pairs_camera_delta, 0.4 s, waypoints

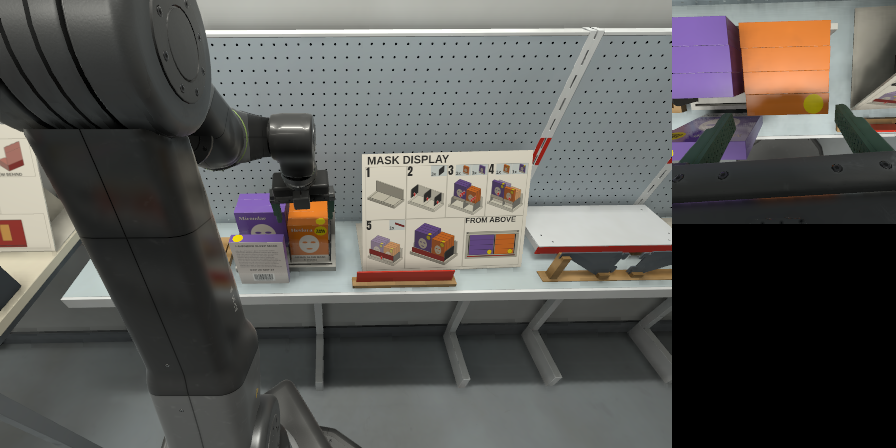R -71 -21 725, 0 57 82, 100 -7 5, 104. Base. Head -36 42. Camera 653, 0 -74 -67

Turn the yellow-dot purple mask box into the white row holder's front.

position x=-32 y=+2 z=-17 rotation rx=-6.7 ry=-15.7 rz=-20.3 | base forward=+0 left=+0 turn_left=+0.0
